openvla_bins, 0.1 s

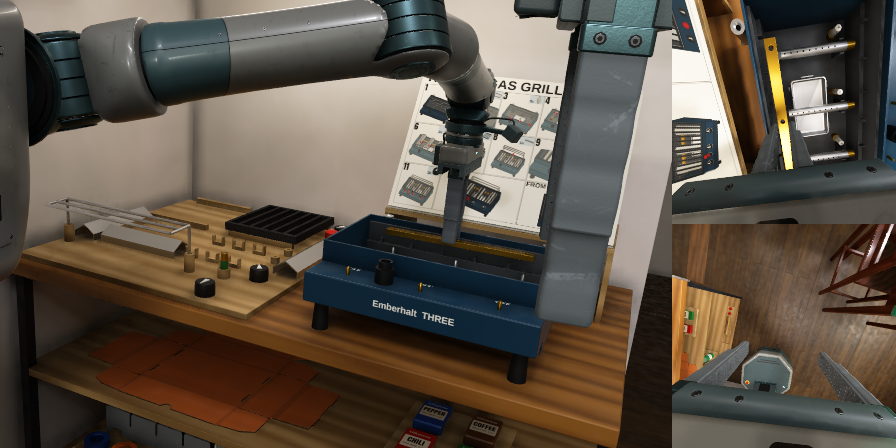R 125 16 369, -8 96 27, -29 24 -93, 128. L 206 19 1205, -8 96 27, -41 22 -89, 17. Base. Camera 468, 8 -96 -27

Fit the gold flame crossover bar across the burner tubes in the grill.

128 128 128 128 128 128 255 128 129 128 128 128 128 0 128 128 128
